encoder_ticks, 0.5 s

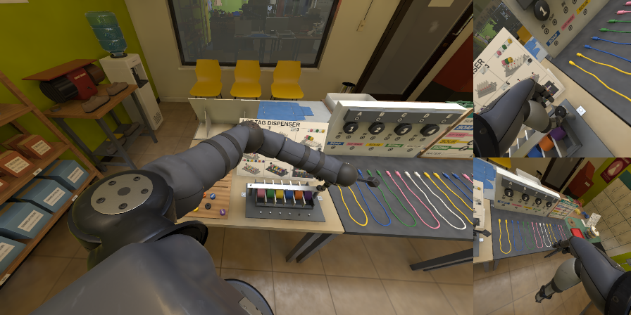R joints 110 55 -73 103 -99 95 -133, 532 -255 505, 0 0 -100, 100 0 0, 96, tips 15 -12 123, 21 106 124, 4 106 125, -13 107 122, -28 104 102. L joints 77 16 -100 75 42 -78 101, 648 90 112, 3 1 -100, -87 -50 -3, 20, tips 15 -23 125, 15 -72 125, 6 -44 74, -10 -40 66, -21 -39 60. Torso joints 767. Base. Head 46 45. Camera 107 59 680, 49 50 -71, 72 -70 0
3301,2669,1218,3223,925,3132,533,96,15,-12,123,21,106,124,4,106,125,-13,107,122,-28,104,102,2926,2234,911,2903,2520,1160,3195,20,15,-23,125,15,-72,125,6,-44,74,-10,-40,66,-21,-39,60,767,0,0,2048,2571,2565

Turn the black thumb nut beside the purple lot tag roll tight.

3300,2668,1218,3222,924,3131,533,96,15,-12,123,21,106,124,4,106,125,-13,107,122,-28,104,102,2911,2153,942,2777,2559,1032,3322,20,15,-23,125,15,-72,126,6,-44,74,-10,-40,66,-21,-39,59,768,0,0,2048,2569,2565
